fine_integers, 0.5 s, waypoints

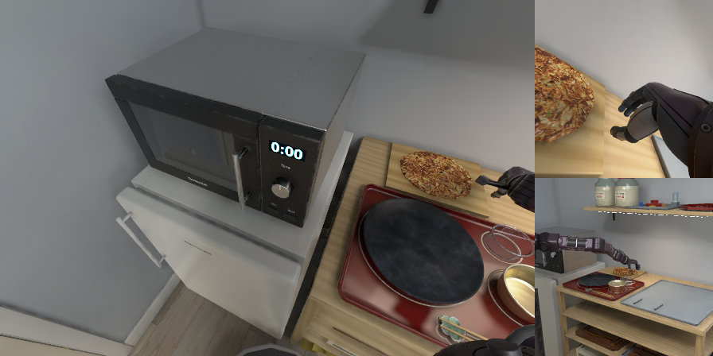R 413 -693 886, 21 -27 -94, 55 -76 34, 27, tips 13 20 104, 17 59 106, 3 59 105, -10 59 102, -23 61 92. Base. Head -10 48. Camera 127 -18 1382, 65 -11 -75, -17 -98 0
41285,-69306,88576,26680,8738,1642,2674,1258,1952,10447,1744,5886,10555,331,5887,10531,-1044,5893,10222,-2323,6077,9195,0,0,0,-1746,8461

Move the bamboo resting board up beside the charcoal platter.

41075,-69626,88539,26686,8704,1587,2703,1275,1967,10465,1741,5790,10554,333,5891,10528,-1046,5894,10225,-2316,6066,9194,-30,8,-3,-1746,8461
